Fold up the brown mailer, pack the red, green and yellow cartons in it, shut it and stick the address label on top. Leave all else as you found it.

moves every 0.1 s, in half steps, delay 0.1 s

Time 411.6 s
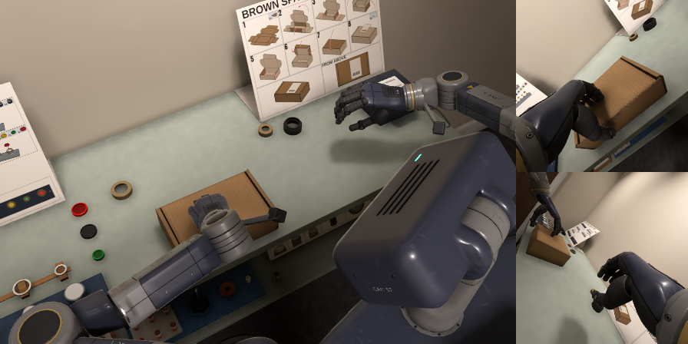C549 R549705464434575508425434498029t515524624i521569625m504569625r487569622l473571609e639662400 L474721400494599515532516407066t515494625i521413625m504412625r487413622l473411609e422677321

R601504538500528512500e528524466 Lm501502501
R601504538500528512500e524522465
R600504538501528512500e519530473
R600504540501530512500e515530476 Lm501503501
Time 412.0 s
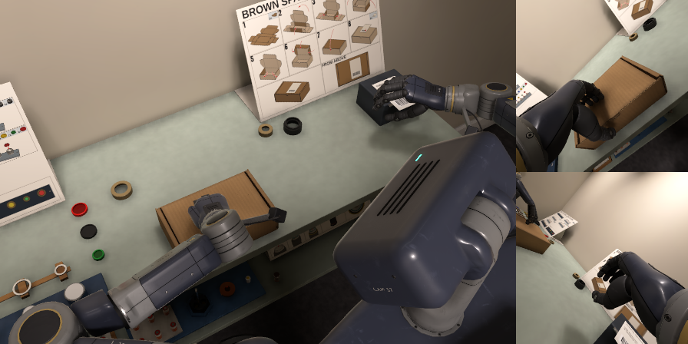C549 R575706475431568525434426516029t515524624i521569625m504569625r487569622l473571609e647670390 L474721400494599515532516407066t515494625i521413625m504412625r487413622l473411609e422677321

R600504540502530514500e510528483
R600502538502528514500e506530485
R600502538500528512500e501528492 Le500494504
R593502537499526510500
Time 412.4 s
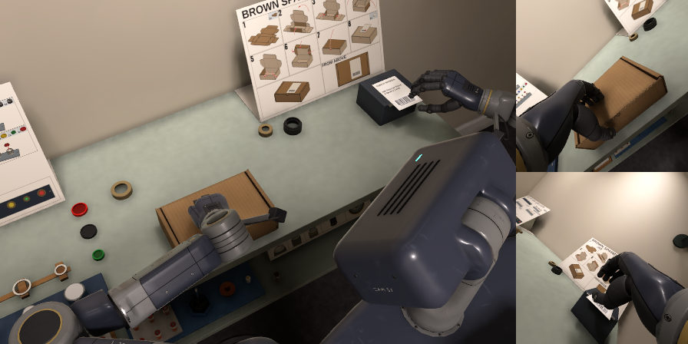C549 R598707484431560541447420528029t515524624i521569625m504569625r487569622l473571609e649676386 L474721401494599515532516407066t515494625i521413625m504412625r487413622l473411609e422676321

R555502521501516506500
R515500504 Lm501503501
hold
hold
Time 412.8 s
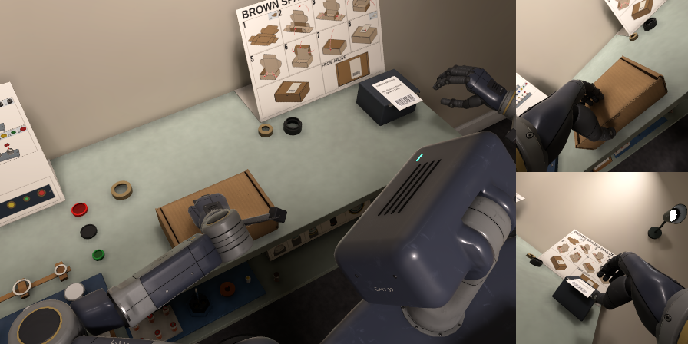C549 R608707489433557547453418533029t515524624i521569625m504569625r487569622l473571609e648678386 L474721401494599515532516407066t515494625i521413625m504412625r487413622l473411609e422675321

hold
hold
R496498499
hold
hold
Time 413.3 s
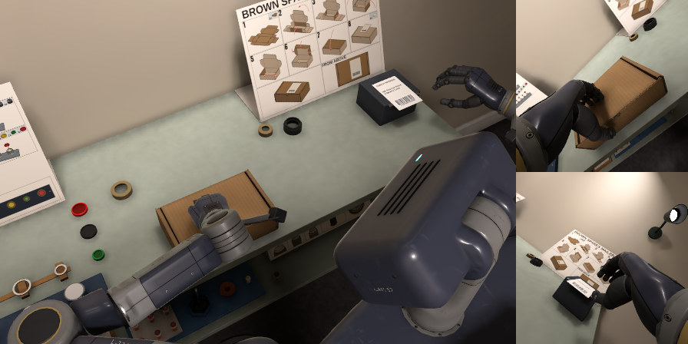C549 R607707489433557547453418533029t515524624i521569625m504569625r487569622l473571609e648678386 L474721401494599515532516407066t515494625i521413625m504412625r487413622l473411609e422675321

Lm501504500
hold
R498502498 L502504498t500496500i500504500m501506500r500504500l500503500
R494526501500502500500 L502484498496502497500t500489500i500512500m500513500r500512500l500511500
R490552503 L500464498496504497500t500489500i500512500m500512500l500511500
R485550508 L486460502494516499500t500489500i500512500m499512500r500512500l500510500
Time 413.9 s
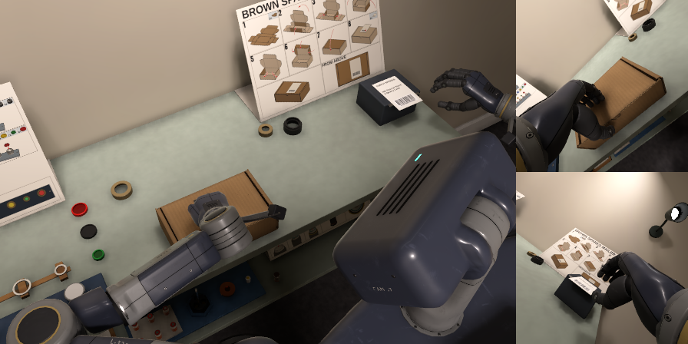C549 R606713489433557548454418534029t515524624i521569625m504569625r487569622l473571609e647682387 L474717401496599513531514406047t515485625i521423625m504423625r487423622l473421609e421674321

R481536508 L472470505490532499500t500490500i500512500m500512500r500513500l500511500
R477518511 L461478509488544500500t499490500i500512500m500512500r500513500l500511500
R473506513 L455482510488548500500t499490500i500506500m500507500r500506499l500510500e489482457
R474502515 L455484512488550498500t500491500i500506500m500505500r500505499l500505500
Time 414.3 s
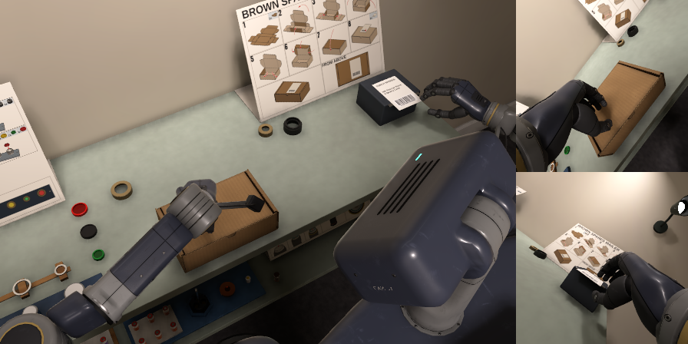C549 R602719493433557548453418533029t515524624i521569625m504569625r487569622l473571609e644686391 L467712402498600505502505400022t515473625i521436626m504436625r487437622l473433610e419669312

R478502515 L457484511488552498500t500495500i500503500m500503500l500504500
R487500510 L457486511488554500500t500497499i500503499
R494498501 L457488511488554500500t501488496i500507498m500505499
L457486511486552500500t500499500i500501500m500501500
